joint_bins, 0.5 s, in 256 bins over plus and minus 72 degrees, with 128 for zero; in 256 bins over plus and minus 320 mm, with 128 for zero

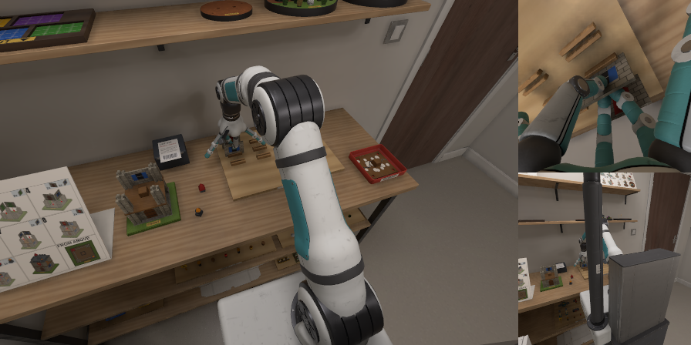R joints -4 40 80 0 55 3, 712 48 72, 10 0 -99, 99 2 10, 4, tips 0 -8 148, 112 -37 130, 7 8 148, -7 8 147, -112 -36 129. Torso joints 624. Base. Head -18 49. Camera 17 163 717, 62 -20 -76, -30 -95 0

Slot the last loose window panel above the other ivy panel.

128 126 128 128 130 128 0 128 130 127 124 129 132 127 127 127 129 127 127 132 129 131 128 128 128 128 128 128
